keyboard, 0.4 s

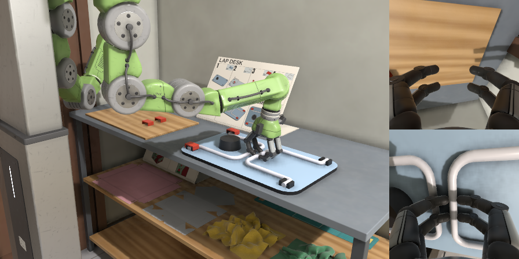R 222 507 1196, -12 98 13, 68 18 -71, 12, tips 18 -16 131, 18 12 129, -18 13 129, -18 -15 131. L -346 409 1713, 8 94 33, -71 -18 68, 52, tips 19 34 133, 18 -34 133, -18 -34 133, -18 34 133. Base. Camera 518, 0 32 95, 100 0 0

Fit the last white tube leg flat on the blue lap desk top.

R> z15 thumb 0 -5 1 index 0 9 2 middle 0 10 2 ring 0 -9 0
